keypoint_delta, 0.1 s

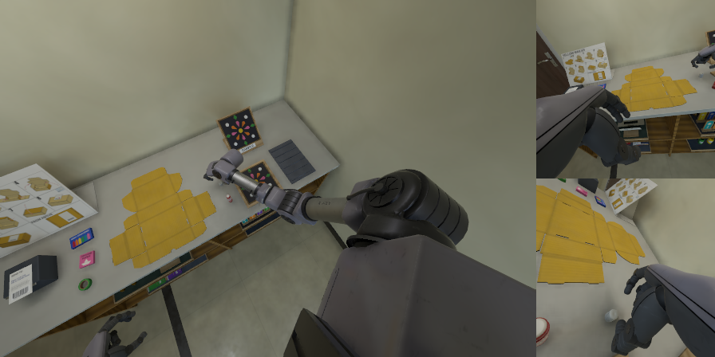R -250 820 381, 0 100 0, -99 0 17, 28, tips 15 17 109, 24 77 111, 5 43 75, -11 40 66, -27 38 60. L -383 647 -166, 23 94 26, 76 -1 -64, 50, tips 15 -14 124, 23 -79 125, 5 -79 125, -11 -41 66, -27 -38 59. Base. Head -60 65. Camera 1660, 0 90 43, 100 0 0

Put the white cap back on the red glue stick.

R500500500530500495471500505t500481515i502521515m500525540r500500499l500500500 Lt500500500i500501500m500499500r500500499l500500500 B500500500
